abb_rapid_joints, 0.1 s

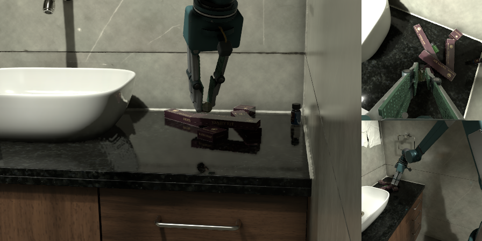R joints -16 32 134 18 76 -55, 850 325 103, 14 36 -92, 93 -37 0, 23. Torso joints 116. Camera 45 -712 400, 56 79 -26, 81 -58 -2
MoveAbsJ [-15.6,32.2,134.4,18.4,76.5,-54.9], vmax, fine, tool0;
g_MoveTo 22.5;
Set_torso [116.0];

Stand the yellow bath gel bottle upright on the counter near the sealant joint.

MoveAbsJ [-12.0,32.7,136.0,24.4,84.7,-73.8], vmax, fine, tool0;
g_MoveTo 12.9;
